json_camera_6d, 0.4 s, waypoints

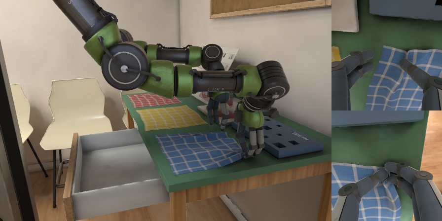R 239 123 755, 4 95 30, 30 27 -91, 0, tips 0 -7 142, 12 6 144, -12 6 144. L 188 45 924, 3 95 31, 26 29 -92, 43, tips 0 30 145, 12 -30 146, -12 -30 146. Base. Camera 1147, -4 -95 -30
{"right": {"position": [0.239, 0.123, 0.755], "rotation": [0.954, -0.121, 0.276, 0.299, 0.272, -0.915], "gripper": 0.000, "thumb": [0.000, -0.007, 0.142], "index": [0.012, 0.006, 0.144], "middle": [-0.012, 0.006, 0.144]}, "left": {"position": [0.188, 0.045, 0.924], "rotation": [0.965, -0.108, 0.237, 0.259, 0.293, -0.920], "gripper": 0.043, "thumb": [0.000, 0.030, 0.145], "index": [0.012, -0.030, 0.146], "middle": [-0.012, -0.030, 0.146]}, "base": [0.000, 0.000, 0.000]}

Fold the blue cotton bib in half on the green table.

{"right": {"position": [0.238, 0.124, 0.755], "rotation": [0.954, -0.121, 0.276, 0.299, 0.272, -0.915], "gripper": 0.000, "thumb": [0.000, 0.007, 0.135], "index": [0.012, -0.006, 0.139], "middle": [-0.012, -0.006, 0.139]}, "left": {"position": [0.188, 0.063, 0.925], "rotation": [0.993, -0.068, 0.094, 0.110, 0.308, -0.945], "gripper": 0.031, "thumb": [0.000, 0.021, 0.143], "index": [0.012, -0.023, 0.146], "middle": [-0.012, -0.023, 0.145]}, "base": [0.000, 0.000, 0.000]}
